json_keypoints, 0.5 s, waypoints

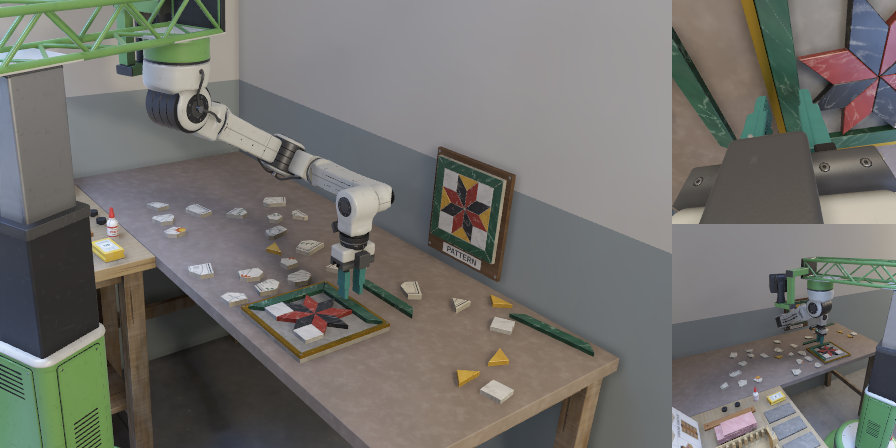R 498 -366 53, 0 0 -100, -91 41 0, 32. Base. Camera -898 -1068 897, 81 44 -40, 49 -87 5
{"arm": {"points": [497.6, -366.1, 173.1, 521.6, -376.1, 53.2, 474.1, -355.0, 53.1]}, "base": [0.0, 0.0, 0.000]}

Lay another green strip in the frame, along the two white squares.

{"arm": {"points": [583.3, -367.9, 181.7, 611.2, -379.5, 61.8, 556.2, -355.5, 61.7]}}
